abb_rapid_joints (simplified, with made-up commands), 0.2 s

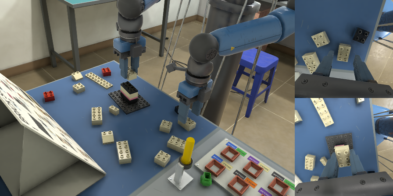R joints -28 -17 109 0 -92 -55, 299 -97 98, 0 1 -100, -99 13 0, 31. L joints -23 -24 105 0 -81 109, 258 142 47, 0 0 -100, -100 7 0, 52. Torso joints 820. Base. Camera 785 457 539, -58 -55 -59, -72 69 7
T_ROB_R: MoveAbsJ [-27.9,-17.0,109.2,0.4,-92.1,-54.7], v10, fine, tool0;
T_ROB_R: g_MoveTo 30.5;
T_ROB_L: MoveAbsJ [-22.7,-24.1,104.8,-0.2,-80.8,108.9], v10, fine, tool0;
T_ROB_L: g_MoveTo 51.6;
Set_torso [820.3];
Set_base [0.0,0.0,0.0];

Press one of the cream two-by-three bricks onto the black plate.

T_ROB_R: MoveAbsJ [-26.6,-15.3,106.7,0.2,-91.2,-54.1], v80, fine, tool0;
T_ROB_R: g_MoveTo 0.0;
T_ROB_L: MoveAbsJ [-22.8,-24.2,104.9,-0.2,-80.8,109.0], v10, fine, tool0;
Set_base [0.1,0.1,0.0];
